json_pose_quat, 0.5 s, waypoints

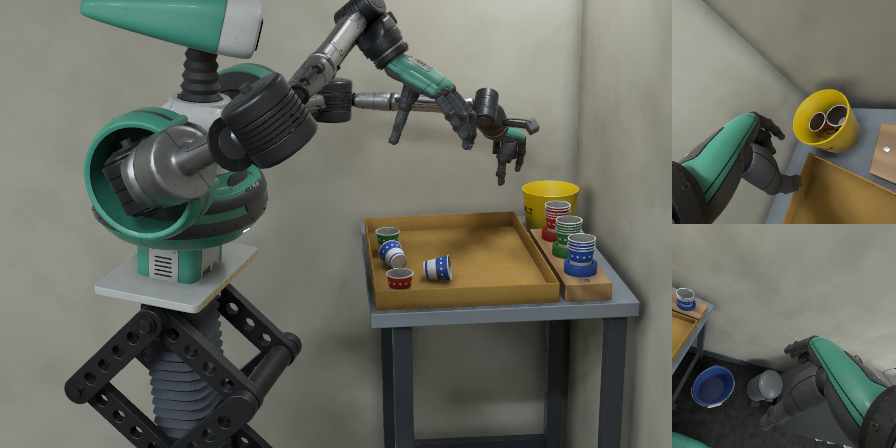R 431 -6 387, 0 0 -100, 100 0 0, 96, tips 15 -12 123, 21 106 124, 4 106 125, -13 107 122, -28 104 102. L 476 675 145, -7 20 -98, -36 -92 -16, 41, tips 15 -8 125, 15 -85 126, 6 -44 74, -10 -40 66, -21 -39 60. Base. Camera 719 -1469 748, -28 91 -32, 96 28 -4
{"right": {"position": [0.431, -0.006, 0.387], "rotation": [0.002, -0.707, -0.707, 0.000], "gripper": 0.096, "thumb": [0.015, -0.012, 0.123], "index": [0.021, 0.106, 0.124], "middle": [0.004, 0.106, 0.125], "ring": [-0.013, 0.107, 0.122], "little": [-0.028, 0.104, 0.102]}, "left": {"position": [0.476, 0.675, 0.145], "rotation": [0.090, -0.978, 0.181, 0.053], "gripper": 0.041, "thumb": [0.015, -0.008, 0.125], "index": [0.015, -0.085, 0.126], "middle": [0.006, -0.044, 0.074], "ring": [-0.010, -0.040, 0.066], "little": [-0.021, -0.039, 0.060]}, "base": [0.000, 0.000, 0.000]}

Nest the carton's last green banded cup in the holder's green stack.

{"left": {"position": [0.318, 0.555, 0.105], "rotation": [0.049, -0.969, 0.197, 0.138]}}
